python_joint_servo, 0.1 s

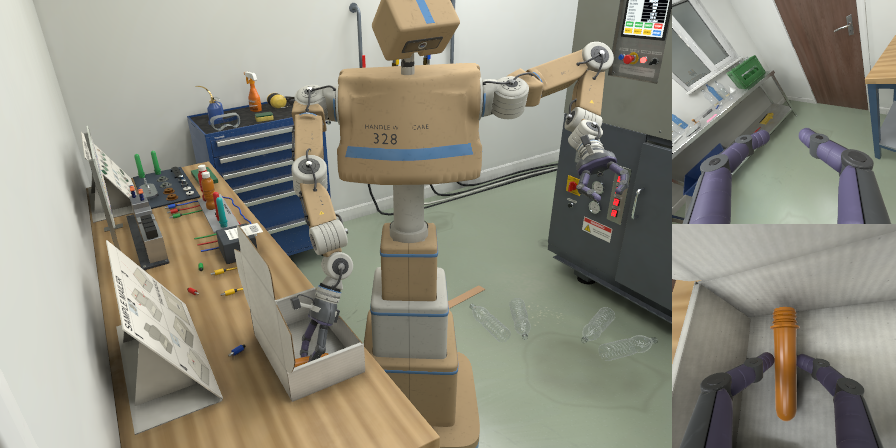R joints 66 0 -96 28 -41 -35 -99, 605 -230 27, 53 -28 -80, -78 -52 -34, 23, tips 0 -19 146, 0 21 147. L joints 64 127 -116 144 30 -9 130, 312 478 322, 96 -1 -29, -14 -89 -43, 32, tips 0 25 146, 0 -24 147. Torso joints 634. Base. Camera 1524 20 865, -88 -15 -45, -13 99 -7
right.servo_j([1.147, 0.000, -1.679, 0.484, -0.707, -0.617, -1.736])
right.gripper.move(0.023)
right.move_thumb(0.000, -0.019, 0.146)
right.move_index(0.000, 0.021, 0.147)
left.servo_j([1.109, 2.214, -2.023, 2.515, 0.526, -0.162, 2.266])
left.gripper.move(0.032)
left.move_thumb(0.000, 0.025, 0.146)
left.move_index(0.000, -0.024, 0.147)
torso.move(0.634)
base.move(0.000, 0.000, 0.000)

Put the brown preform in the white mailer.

right.servo_j([1.148, 0.001, -1.679, 0.486, -0.708, -0.618, -1.734])
right.gripper.move(0.034)
right.move_thumb(0.000, -0.024, 0.146)
right.move_index(0.000, 0.026, 0.147)
